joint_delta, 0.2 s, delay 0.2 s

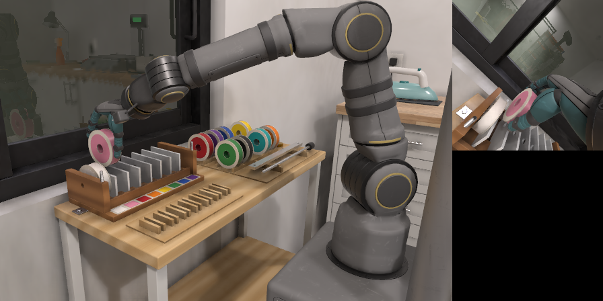R joints -43 9 -9 103 -62 32 79, 532 229 111, 36 0 -93, 93 0 36, 70, tips 12 -1 105, 18 81 106, 4 81 105. Torso joints 424. Base. Camera -76 667 322, 55 -78 -30, -81 -58 2

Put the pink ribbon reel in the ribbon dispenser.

R492512493519457491556485t500514501i499494502m500493500 B500500500
